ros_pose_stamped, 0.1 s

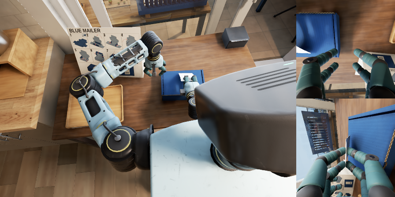R 426 -10 156, 86 -2 -50, -50 1 -87, 0, tips 19 -5 130, 19 7 130, -19 5 130, -19 -6 130. L 485 156 168, 6 -1 -100, 2 100 0, 34, tips 19 25 131, 19 -25 131, -19 -25 131, -19 25 131. Base. Camera 29 130 859, 40 9 -91, -1 -99 -10
right_pose: {position: {x: 0.4264, y: -0.0105, z: 0.1562}, orientation: {x: -0.604, y: 0.621, z: -0.358, w: 0.348}}
right_gripper: {position: 0.0000}
right_thumb: {thumb_x: 0.0186, thumb_y: -0.0049, thumb_z: 0.1302}
right_index: {index_x: 0.0186, index_y: 0.0068, index_z: 0.1296}
right_middle: {middle_x: -0.0186, middle_y: 0.0053, middle_z: 0.1301}
right_ring: {ring_x: -0.0186, ring_y: -0.0061, ring_z: 0.1305}
left_pose: {position: {x: 0.4853, y: 0.1556, z: 0.1677}, orientation: {x: 0.010, y: 0.999, z: -0.002, w: 0.032}}
left_gripper: {position: 0.0337}
left_thumb: {thumb_x: 0.0186, thumb_y: 0.0252, thumb_z: 0.1309}
left_index: {index_x: 0.0186, index_y: -0.0247, index_z: 0.1307}
left_middle: {middle_x: -0.0186, middle_y: -0.0248, middle_z: 0.1308}
left_ring: {ring_x: -0.0186, ring_y: 0.0247, ring_z: 0.1310}
base: {forward: 0.0000, left: 0.0000, turn_left: 0.000}

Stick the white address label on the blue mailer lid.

right_pose: {position: {x: 0.4225, y: -0.0110, z: 0.1386}, orientation: {x: -0.604, y: 0.622, z: -0.358, w: 0.347}}
right_thumb: {thumb_x: 0.0186, thumb_y: 0.0037, thumb_z: 0.1262}
right_index: {index_x: 0.0186, index_y: -0.0022, index_z: 0.1255}
right_middle: {middle_x: -0.0186, middle_y: -0.0082, middle_z: 0.1231}
right_ring: {ring_x: -0.0186, ring_y: 0.0093, ring_z: 0.1225}
left_pose: {position: {x: 0.4919, y: 0.0954, z: 0.1634}, orientation: {x: 0.015, y: 1.000, z: 0.001, w: 0.026}}
left_gripper: {position: 0.0342}
left_thumb: {thumb_x: 0.0186, thumb_y: 0.0254, thumb_z: 0.1310}
left_index: {index_x: 0.0186, index_y: -0.0250, index_z: 0.1308}
left_middle: {middle_x: -0.0186, middle_y: -0.0252, middle_z: 0.1308}
left_ring: {ring_x: -0.0186, ring_y: 0.0251, ring_z: 0.1310}
base: {forward: -0.0001, left: -0.0001, turn_left: 0.000}
